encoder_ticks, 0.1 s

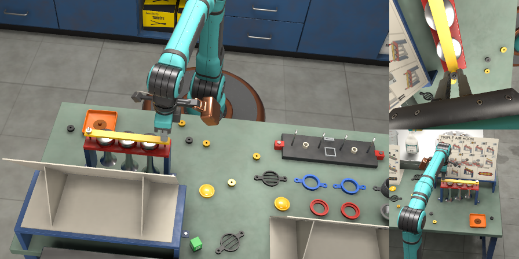R joints 16 3 88 0 89 -100, 669 -171 219, 0 0 -100, -100 9 0, 16. Camera 1609 -147 1374, -64 4 -77, 0 100 5
2226,2087,3046,2047,3059,907,16

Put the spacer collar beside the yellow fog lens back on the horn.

2226,2086,3054,2047,3051,908,10
